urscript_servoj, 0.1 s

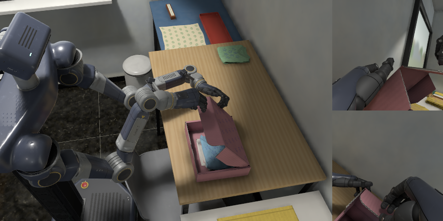R joints -30 49 -8 94 -15 -80 17, 577 82 1131, 47 14 -87, 84 23 49, 7, tips 15 36 125, 21 58 126, 4 57 125, -12 58 122, -27 60 109. L joints 8 51 25 41 73 -86 -43, 655 142 1029, -1 -93 -36, -80 22 -55, 0, tips 64 -95 80, 23 -81 105, 4 -84 111, -13 -79 106, -31 -68 91. Torso joints 601. Base. Camera 445 -641 1996, 1 63 -78, 100 -3 -1
servoj([-0.5221, 0.8471, -0.1413, 1.6490, -0.2676, -1.3895, 0.2967]) # right
rq_move(237) # right
set_thumb([0.015, 0.036, 0.125]) # right
set_index([0.021, 0.058, 0.126]) # right
set_middle([0.004, 0.057, 0.125]) # right
set_ring([-0.012, 0.058, 0.122]) # right
set_little([-0.027, 0.060, 0.109]) # right
servoj([0.1421, 0.8914, 0.4449, 0.7074, 1.2788, -1.5014, -0.7444]) # left
rq_move(255) # left
set_thumb([0.064, -0.095, 0.080]) # left
set_index([0.023, -0.081, 0.105]) # left
set_middle([0.004, -0.084, 0.111]) # left
set_ring([-0.013, -0.079, 0.106]) # left
set_little([-0.031, -0.068, 0.091]) # left
set_torso([0.601])
set_base([0.000, 0.000, 0.0000])

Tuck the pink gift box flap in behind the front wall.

servoj([-0.4564, 0.8529, -0.0815, 1.7123, -0.1272, -1.4197, 0.2095]) # right
set_middle([0.004, 0.058, 0.126]) # right
set_little([-0.028, 0.060, 0.109]) # right
set_index([0.023, -0.080, 0.105]) # left
set_ring([-0.014, -0.079, 0.106]) # left
set_little([-0.031, -0.069, 0.091]) # left
